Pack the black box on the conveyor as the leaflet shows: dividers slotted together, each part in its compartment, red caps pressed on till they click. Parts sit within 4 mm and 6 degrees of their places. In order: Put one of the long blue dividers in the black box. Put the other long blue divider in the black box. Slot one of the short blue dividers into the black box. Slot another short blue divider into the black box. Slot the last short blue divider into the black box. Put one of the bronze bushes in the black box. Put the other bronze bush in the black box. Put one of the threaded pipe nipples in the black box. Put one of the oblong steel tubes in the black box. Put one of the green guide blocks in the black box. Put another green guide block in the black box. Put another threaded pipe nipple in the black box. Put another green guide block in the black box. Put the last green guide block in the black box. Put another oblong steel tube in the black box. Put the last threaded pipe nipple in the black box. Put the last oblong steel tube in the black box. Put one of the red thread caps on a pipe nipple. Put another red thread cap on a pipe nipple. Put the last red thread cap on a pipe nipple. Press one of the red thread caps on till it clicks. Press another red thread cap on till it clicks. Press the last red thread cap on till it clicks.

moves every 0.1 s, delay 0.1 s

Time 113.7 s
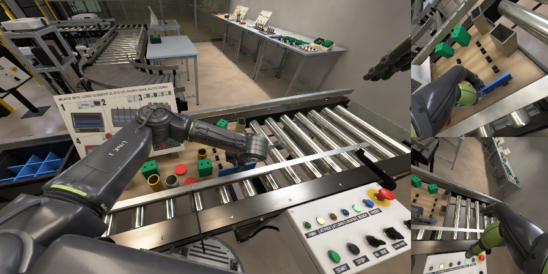C547 R587532310500600500519500598096t515488623i521606624m504606625r487607622l472604602e624524238 L533631327505598480524479405001t515461625i524445625m507445625r490460560l479460554e462564322 E510547

L499497499
L499494499r500499498l500499499
L499483499
L499471499
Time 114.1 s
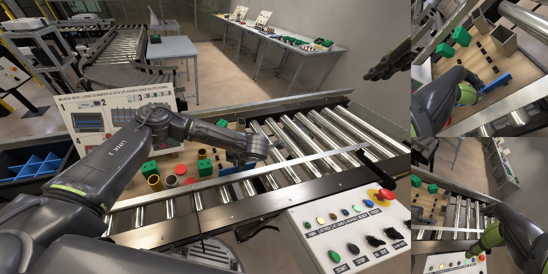C547 R587532310500600500519500598096t515488623i521606624m504606625r487607622l472604602e624524237 L533629327505598480524479405001t515461625i524445625m507445625r490459557l479460552e462563322 E510547

L498458500r499499499l500499499
L495452500500501500500e495473503
L485454500500505500500e482473504
L473462500500509500500e470476504
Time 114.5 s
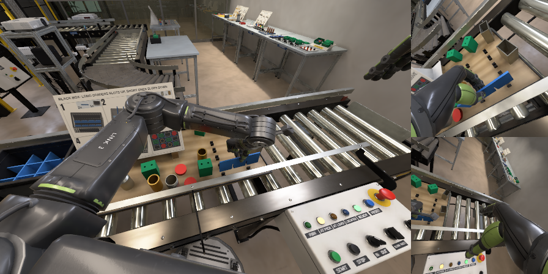C547 R587531310500600500519500598096t515488623i521606624m504606625r487607622l472604602e624524238 L532611327505598480522480405000t516461624i524445626m507445626r490458556l478459551e460554323 E510547

L459472503501514500500
L449481503501517500500
L446483503501519499500
L446485503501519500500
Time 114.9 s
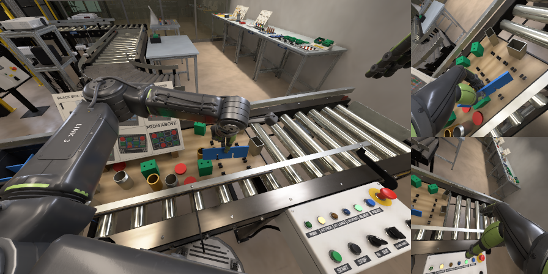C547 R587530310500600500519500598096t515488623i521606624m504606625r487607622l472604602e623523238 L514600329501598481501481402000t516461624i524445626m507445626r490458556l478458551e441546324 E510547

L446484503501519500500t501488496i498506497m499508496r500499499
L447484502501519500500e434496477
L448485502501518500500e436496471
L451486503501517499500
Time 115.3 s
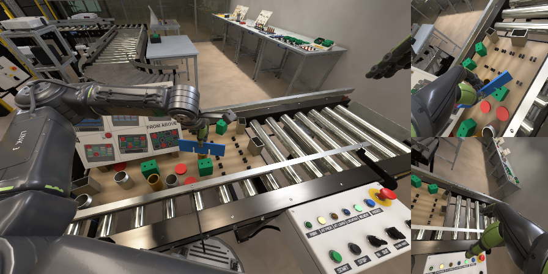C547 R587531310500600500519500598096t515488623i521606624m504606625r487607622l472604602e624524238 L492594331497599484473484405000t516461624i523445625m506446625r490457556l478458551e413545318 E510547

L463490502501513500500
L476492501501509500500
L489496500
hold
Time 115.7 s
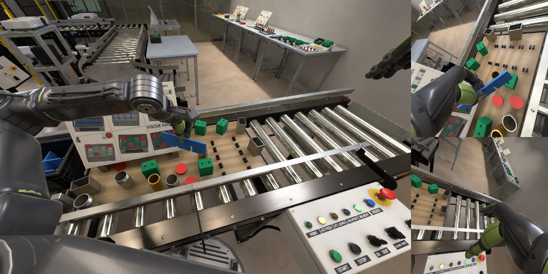C547 R587530310500600500519500598096t515488623i521606624m504606625r487607622l472604602e625524238 L478590333495599487457486411000t516461624i523445625m506446625r490457556l478458551e395545307 E510547

L500499499
hold
B500501501
L499499499 B498507507
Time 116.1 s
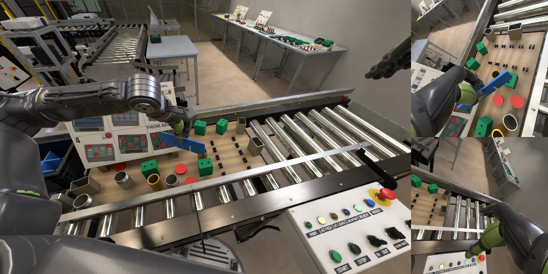C547 R587531310500600500519500598096t515488623i521606624m504606625r487607622l472604602e624524238 L478590332495599487457486411000t516461624i523445625m506446625r490457556l478458551e393545306 E510547

B494520517
B489534530
B485545540
B482552547
